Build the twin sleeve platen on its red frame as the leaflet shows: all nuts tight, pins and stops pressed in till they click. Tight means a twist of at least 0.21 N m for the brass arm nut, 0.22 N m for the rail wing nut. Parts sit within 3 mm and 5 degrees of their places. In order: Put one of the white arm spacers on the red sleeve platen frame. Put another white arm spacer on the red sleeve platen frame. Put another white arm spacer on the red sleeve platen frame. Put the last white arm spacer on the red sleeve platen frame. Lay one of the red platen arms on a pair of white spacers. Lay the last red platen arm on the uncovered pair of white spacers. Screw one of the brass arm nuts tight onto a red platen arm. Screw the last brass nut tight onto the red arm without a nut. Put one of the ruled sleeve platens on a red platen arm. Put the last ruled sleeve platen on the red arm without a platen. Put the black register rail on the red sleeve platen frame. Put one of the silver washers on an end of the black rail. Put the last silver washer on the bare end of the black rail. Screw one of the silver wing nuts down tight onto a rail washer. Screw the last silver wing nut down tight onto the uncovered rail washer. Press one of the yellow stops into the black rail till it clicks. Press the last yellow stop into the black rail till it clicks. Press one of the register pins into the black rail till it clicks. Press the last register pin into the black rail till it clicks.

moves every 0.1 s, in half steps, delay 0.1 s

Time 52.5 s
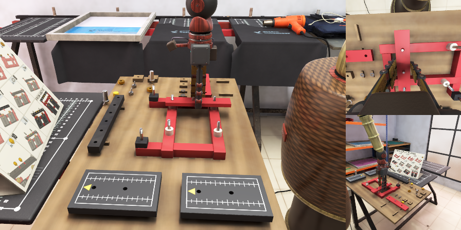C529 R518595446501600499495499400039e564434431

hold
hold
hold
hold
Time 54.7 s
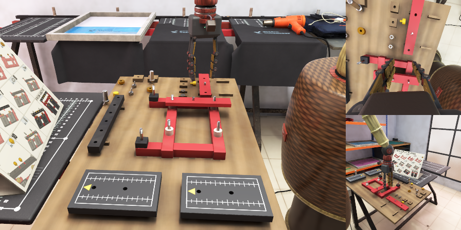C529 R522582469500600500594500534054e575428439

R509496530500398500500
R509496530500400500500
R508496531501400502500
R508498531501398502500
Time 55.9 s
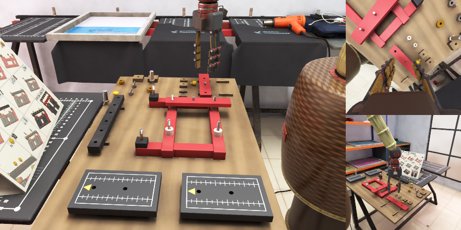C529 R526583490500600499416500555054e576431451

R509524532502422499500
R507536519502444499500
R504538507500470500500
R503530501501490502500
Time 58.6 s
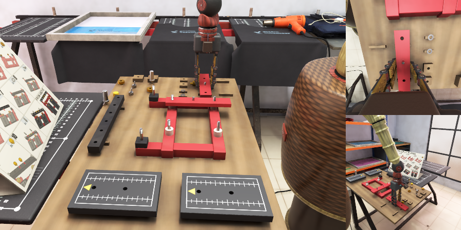C529 R528603496500600500400500505040e568444461

hold
hold
R501480497
R501460497
R500432496500502500500
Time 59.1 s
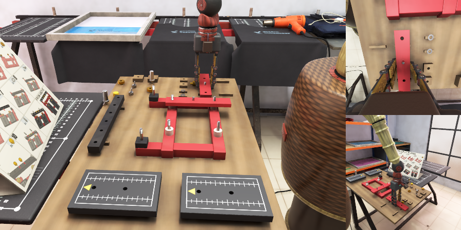C529 R528601496500600500400500505039e569441460

R499414484500506500500
R495416456500518500500
R491434423500532500500
R487462401499544498500
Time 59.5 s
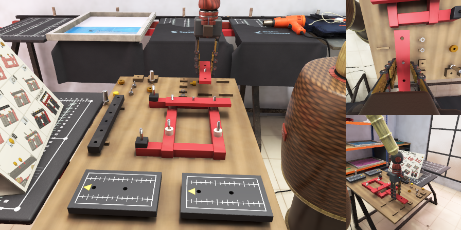C529 R527585490500600500401500514039e576431449

R485480394499550498500
R486492393497556499500
R488494392498560501500
R488496392498564501500
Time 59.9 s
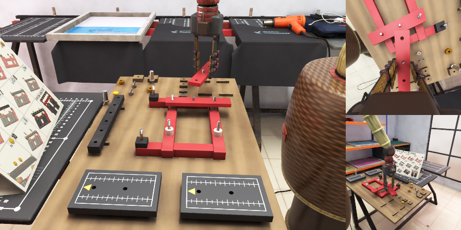C529 R524582469500600501414500550039e576427437

R487496390498564501500
R487498390498566501500
R487498390498566501500
R488498392496562500500
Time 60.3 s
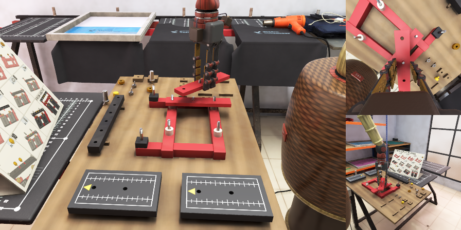C529 R521582446500600501446499584039e575425426

R486496393496560500500
R487496394497556502500
R489498396498548501500
R492500408497538499500
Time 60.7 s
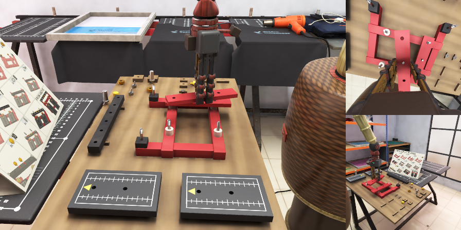C529 R518582423500600501485499599039e574425416

R491502425496528500500
R495508451496518500500
R499512472498510501500
R500508488498506501500
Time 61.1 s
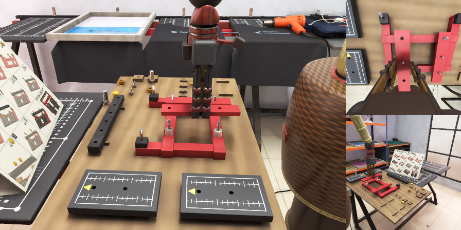C529 R516584409500600500503500600039e571426411

hold
hold
hold
hold
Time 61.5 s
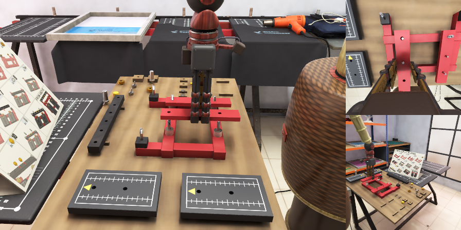C529 R516585408500600500505500600039e571427411

hold
R502496503
hold
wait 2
R502502503
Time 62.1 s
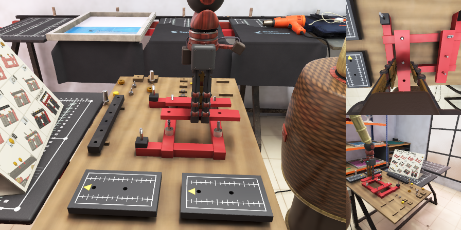C529 R516585408500600500505500600039e571427411

R501508502
R501512502501500502500
R501510502
R503510501
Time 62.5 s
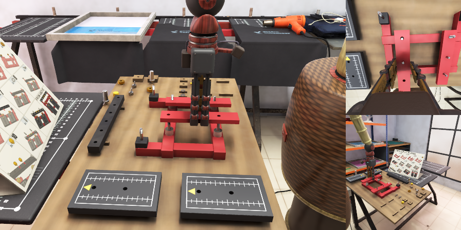C529 R516588408499600500505500600039e569428411

R503508501
hold
hold
hold
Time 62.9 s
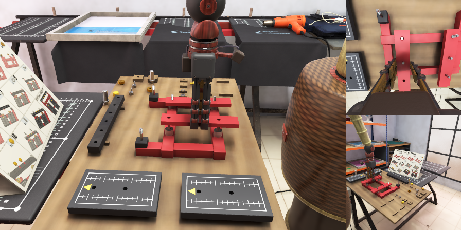C529 R516590408499600500505500600039e568429411

hold
hold
R503508501
R503518501
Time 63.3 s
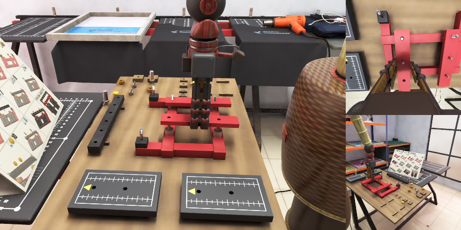C529 R516590408499600500505500600039e567430411

R504522502
R502520503498500501510
R504512502
hold
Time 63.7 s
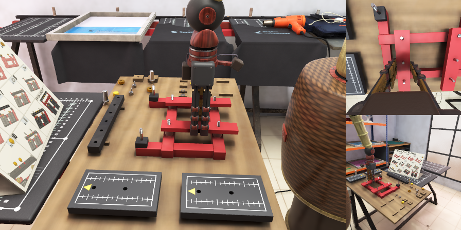C529 R516595408499600500505500600040e564433411

hold
hold
hold
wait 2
R501478502
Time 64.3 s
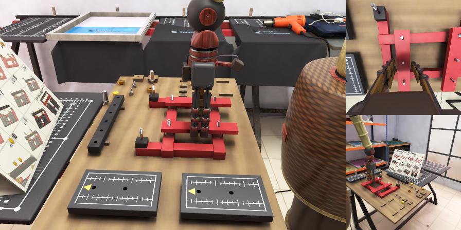C529 R516595408499600500505500600050e564433411

R500458504500498500492
R494438516500494500500
R489436535500488500500
R471452566500474500500
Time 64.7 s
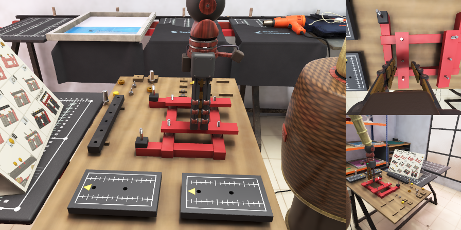C529 R515586410499600500502500600049e571427413

R459478592501460497500
R450494605501448497500
R450500608502440499500
R453500605503432501500
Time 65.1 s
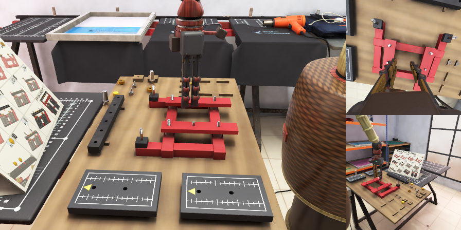C529 R506582429500600498471501596042e566429422

R455498604501428502500
R453496605501424502500
R451498607504424502500
R451498607504424502500
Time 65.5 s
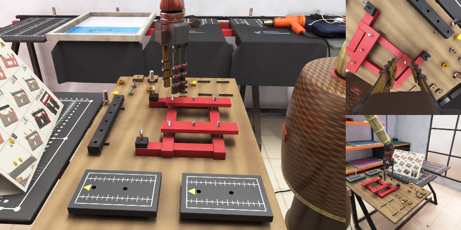C529 R495582451500600498427501568042e560434433

R453500605503424501500
R453500605503428501500
R453504605501434502500
R454512603501440502500
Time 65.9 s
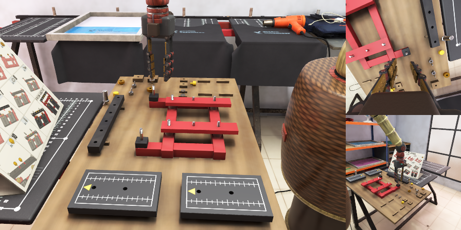C529 R485582473501600499402501522042e553441444

R459528592503448501500
R471548563504462502500
R487562532502476503500
R496554509501488502500
